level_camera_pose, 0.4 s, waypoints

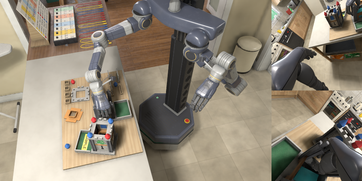R -205 1118 781, 1 100 3, 38 2 -92, 17, tips 15 31 124, 21 63 126, 4 63 126, -13 64 122, -27 65 110. L 288 940 715, 0 100 0, 74 0 67, 96, tips 15 12 123, 21 -106 124, 4 -106 125, -13 -107 122, -28 -104 102. Base. Camera 1219, -3 77 64, 100 3 0
R449780445501600503538502408017t500500500i500500500m500500500r500500500l500500500 L572735429500600500574500567096t500500500i500500500m500500500r500500500l500500500 B500500500

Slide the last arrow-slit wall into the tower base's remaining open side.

R449752448501600503532502405020t500498500i500502500m500502500r500502500l500501500
